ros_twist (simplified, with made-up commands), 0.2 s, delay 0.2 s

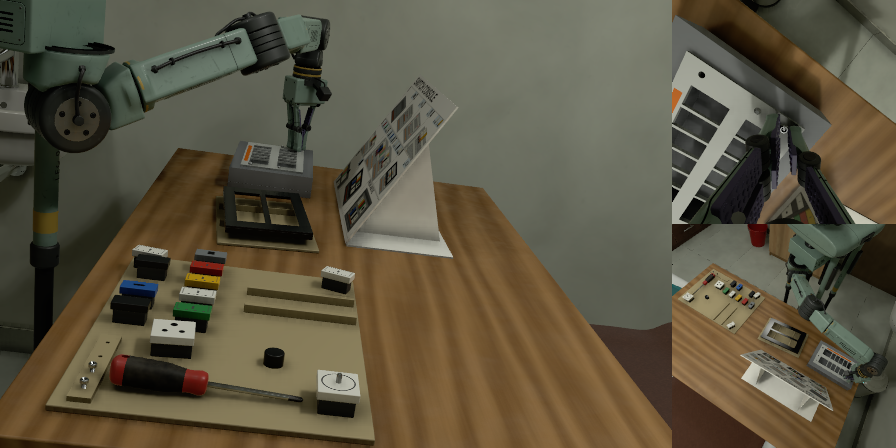R 421 634 68, 0 0 -100, 62 79 0, 7. Base. Camera 939 -1144 454, -21 93 -29, 95 26 14

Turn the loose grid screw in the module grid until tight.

twist: {linear: {x: 0.000, y: 0.000, z: 0.000}, angular: {x: 0.00, y: -0.01, z: -0.02}}
gripper: {position: 0.000}
cmd_vel: {linear: {x: 0.000, y: 0.000}, angular: {z: 0.00}}
